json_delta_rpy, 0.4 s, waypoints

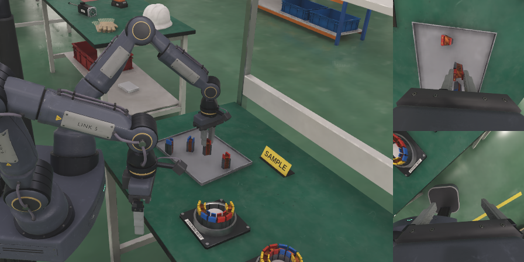R 361 -260 266, 0 0 -100, 0 -100 0, 110. L 506 346 99, 0 0 -100, -75 -66 0, 23. Base. Camera 501 -1064 980, -2 86 -51, 100 5 4

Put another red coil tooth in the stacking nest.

{"right": {"position": {"x": -0.3, "y": -0.3, "z": 0.0}, "rotation": {"roll": 0.1, "pitch": 0.0, "yaw": 0.0}}, "left": {"position": {"x": 2.5, "y": -72.0, "z": 53.0}, "rotation": {"roll": 0.0, "pitch": 0.0, "yaw": 23.3}, "grip": 0.00}, "base": {"forward": 0.0, "left": -0.1, "turn_left": 0.0}}
